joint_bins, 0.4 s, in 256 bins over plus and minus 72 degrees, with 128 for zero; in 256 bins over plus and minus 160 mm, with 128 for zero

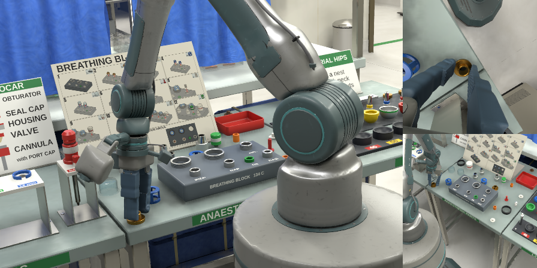R joints -33 34 124 26 26 -36, 360 275 24, -14 14 -98, -71 68 20, 31. Torso joints 161. Base. Camera -941 559 673, 89 -31 -34, -35 -93 -6

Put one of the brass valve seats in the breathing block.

128 128 128 128 128 128 54 128 128 128 128
